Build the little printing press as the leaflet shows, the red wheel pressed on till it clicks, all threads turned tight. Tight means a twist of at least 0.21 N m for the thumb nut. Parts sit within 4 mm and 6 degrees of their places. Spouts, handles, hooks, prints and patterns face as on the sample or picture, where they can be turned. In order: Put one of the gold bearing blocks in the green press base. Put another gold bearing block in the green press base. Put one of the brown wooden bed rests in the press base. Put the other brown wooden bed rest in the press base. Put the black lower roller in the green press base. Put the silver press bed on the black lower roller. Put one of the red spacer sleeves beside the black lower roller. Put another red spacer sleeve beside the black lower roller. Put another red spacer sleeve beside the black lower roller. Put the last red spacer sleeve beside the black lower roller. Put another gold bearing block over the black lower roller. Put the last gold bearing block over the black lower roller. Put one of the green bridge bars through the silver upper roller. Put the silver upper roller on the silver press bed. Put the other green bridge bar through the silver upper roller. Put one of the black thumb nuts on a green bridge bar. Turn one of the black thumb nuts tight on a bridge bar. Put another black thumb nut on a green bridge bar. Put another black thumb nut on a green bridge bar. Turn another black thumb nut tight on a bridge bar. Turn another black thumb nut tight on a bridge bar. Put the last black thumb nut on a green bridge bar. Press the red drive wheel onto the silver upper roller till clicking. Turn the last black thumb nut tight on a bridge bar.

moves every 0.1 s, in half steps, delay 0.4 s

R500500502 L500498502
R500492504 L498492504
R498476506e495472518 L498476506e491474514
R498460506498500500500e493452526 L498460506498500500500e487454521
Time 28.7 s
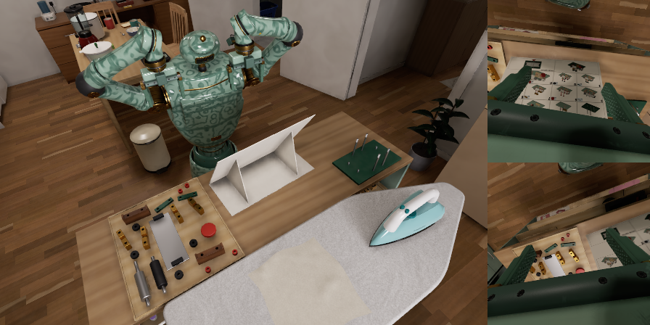C546 R426636468500600500592500539110e361616469 L499637487500600500592500539110e546610535

R496450506e492440534 L498450506e485444521
R498456502e492434544 L500456502e485452513
R502468494e492434546 L502468494e490460507
R504486494502500500500e494456532 L502486492502500500500e496476502
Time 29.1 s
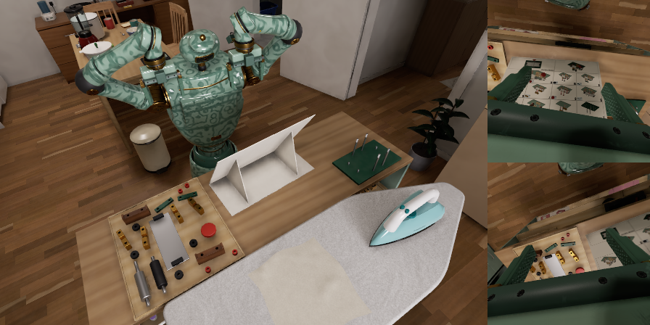C546 R426633468500600500592500539110e361614471 L499634487500600500592500539110e545608536

Re497484514
hold
hold
hold
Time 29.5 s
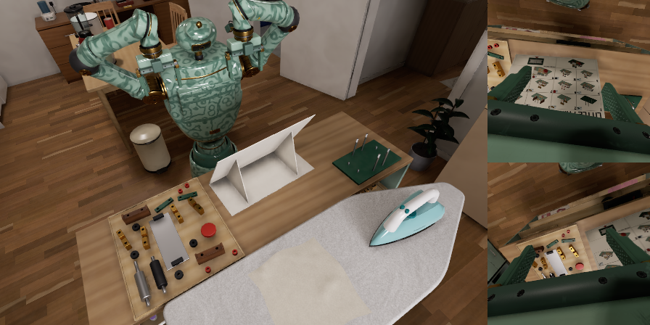C546 R425625468500600499592500539110e359600479 L499626487500600499592500539110e542598540

R500506496498506500500 L502500500500494500500
R501520486500512500500e497518478 L506504494500486500500
R503542474500522500500e498536458 L511512487500476500500
R506556464500532500500e497548448 L513516481500470500500
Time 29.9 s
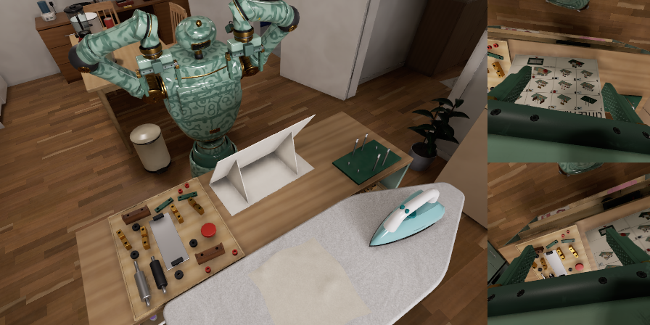C546 R426625468500600500592500539110e359598481 L499626487500600500592500539110e542597539

R506564458500536500500 L515518479500464500500
R504564458500538500500 L515518481498462500500
R504566458498538500500 L515520481498462500500
R506566458498538500500 L515520479500462500500
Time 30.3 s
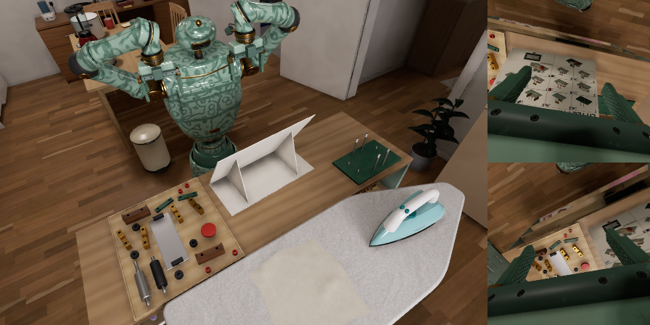C546 R426631464500600500596500528110e359601476 L500628485500600500587500550110e542598539

R506566458498538500500 L515518479500462500500
R504566458500538500500 L515518479500462500500
R504566458500538500500 L517518479500462500500
R506566458500538500500 L517520479500462500500
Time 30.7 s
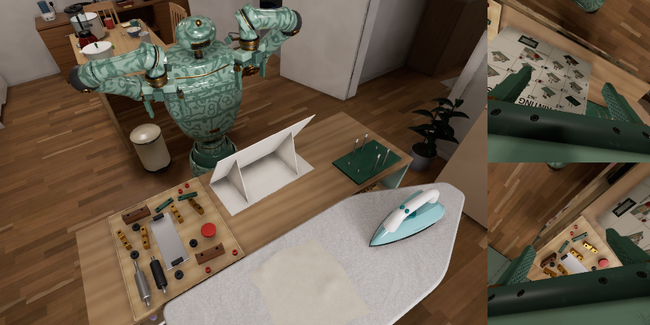C546 R428647453500600500600500497110e359612467 L504633480500600500567500574110e544601536

R506568456498538500500 L517520479500462500500
R504564458498538500500 L515518479500464500500
R504560462498536500500 L513518481498466500500
R504554466498532500500 L513516485498468498500
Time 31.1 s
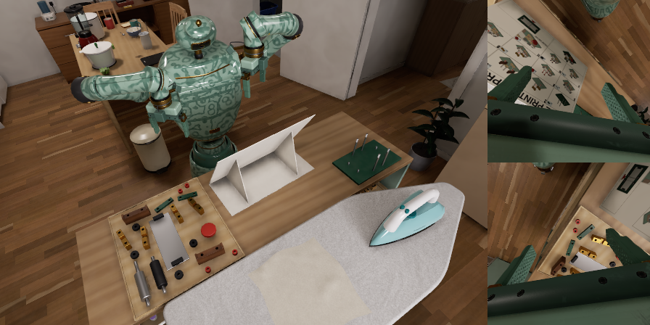C546 R429660445499600500596501472110e359618462 L507636475500600500546500589110e545603534

R503540474498522500500 L511512489500476500500
R503524484500514498500 L504506492500486500500
R500510494
hold
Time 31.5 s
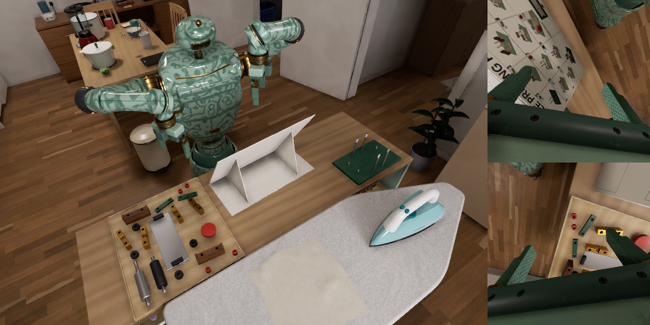C546 R430674436499600500585500447110e360625458 L510641471500600500521500598110e546606531

L500498502500500500500
hold
hold
hold
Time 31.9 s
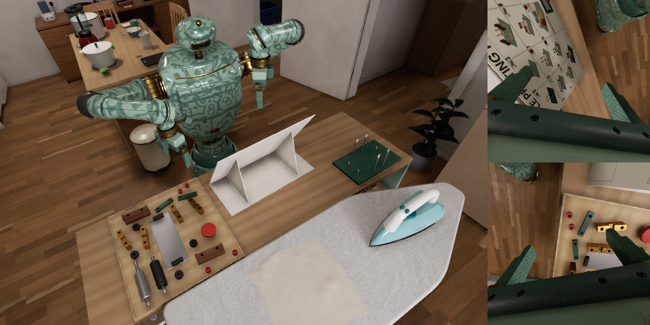C546 R430678433500600500580500439110e361628456 L511642469500600500512500599110e547607530

hold
R500498502 L500498504
hold
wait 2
B501498500
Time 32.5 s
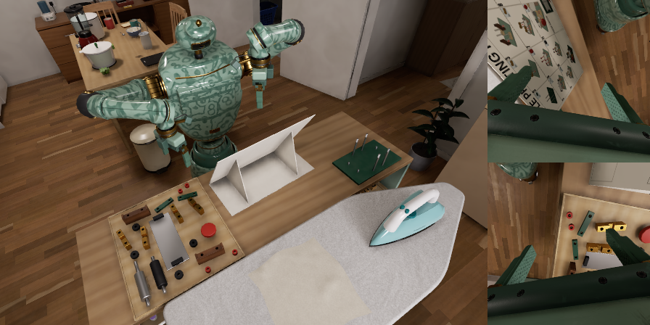C546 R430678433500600500580500440110e361628456 L511642469500600500512500599110e546607530

B503493502
B506485504
B510478505
R496500498500500500500 B514471507
B517464509
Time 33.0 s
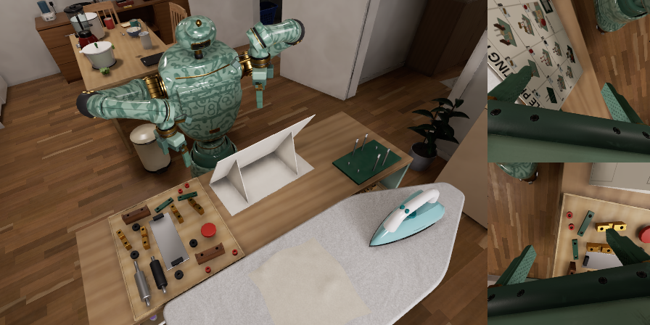C546 R430678433500600500580500440110e361628456 L511642469500600500512500599110e546607530

B519459510
B521454511
B522451512
B522450512
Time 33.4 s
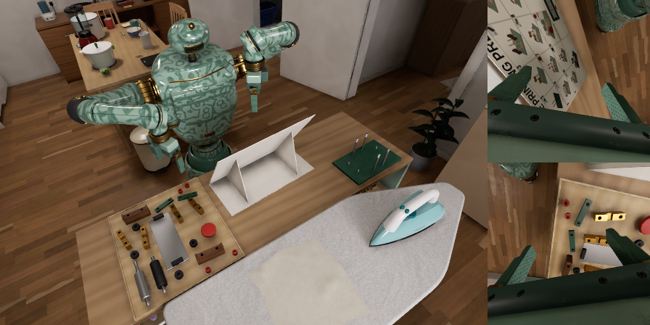C546 R425678424500600499581500441110e356628448 L505642462500600500510500599110e541607525

B523449512
B523450512
B522451512
B521454511
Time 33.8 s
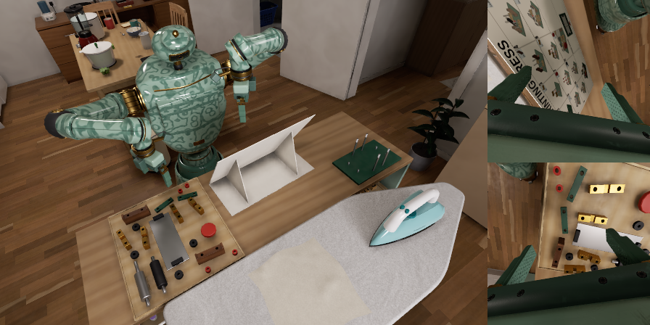C546 R414678405500600500583500444110e343628424 L493642447500600500507500600110e524607509

B519459510
B516465509
B513471507
B509479505
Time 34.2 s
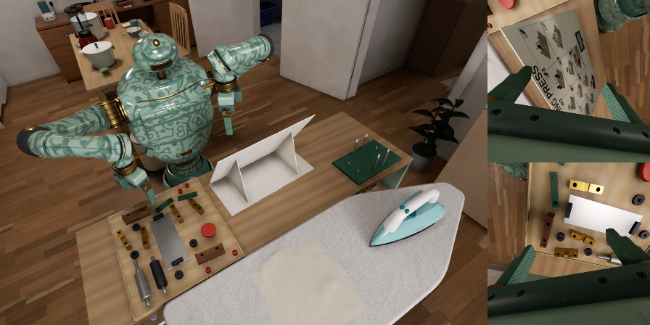C546 R405678390500600500585500447110e336628409 L483642433500600500504500600110e514607498

B506486503
B503494501
hold
hold
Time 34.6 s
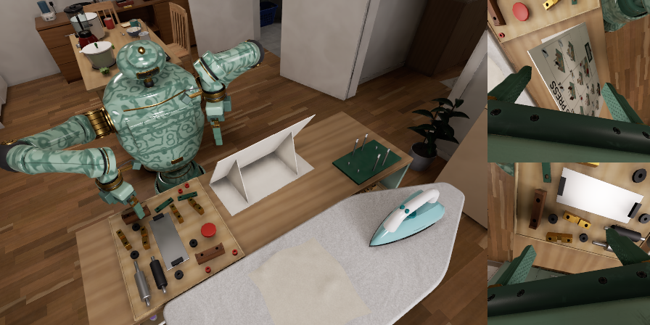C546 R399678377500600500586500449110e328628394 L476642423500600500501500600110e505607488

hold
hold
R490508499500504500484 L490506495500494500484
R480518497500510500500 L479514489500488500500
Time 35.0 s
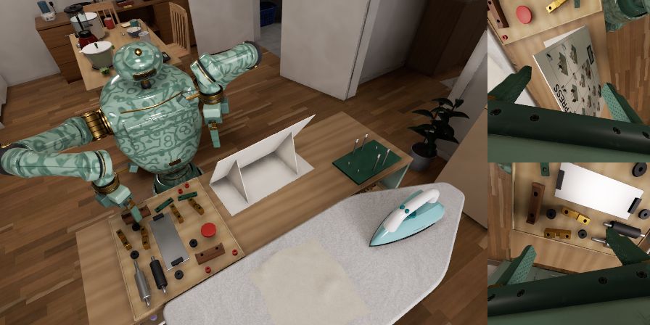C546 R398678376500600500586500449110e327628390 L475642421500600500501500600110e502607485

R464538492500518500500 L459526478500478500500
R449554489500524500500 L442536469500470500500
R443564487500528498500 L434542466500466500500
R445568489500532498500 L432546464500464500500
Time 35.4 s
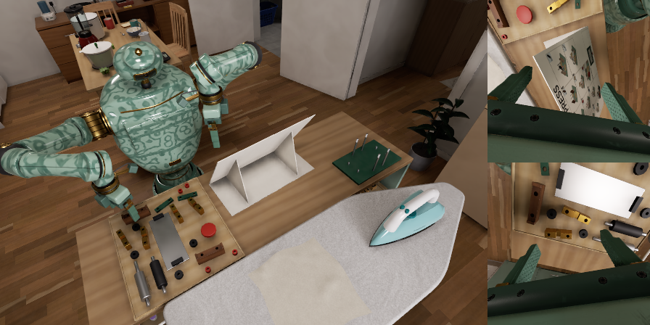C546 R397679375500600499585500447094e326629391 L474643421500600500498500600095e502607485

R460568494500528500500 L436552465500464500500
R480562497500520500500 L438560467500464500500
R494546500500512500500 L442570469498462500500
R498528500 L447580471498464500500
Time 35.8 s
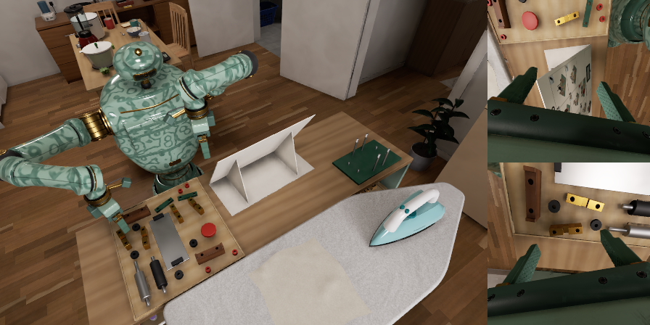C546 R386691372501600500574499433094e317636392 L461651414500600500476500597094e499610476

R500514502 L459592478500470500500
R500506502 L473598485500474500500
R500502502 L486604493498480500500
L496606500498484500500e517574481
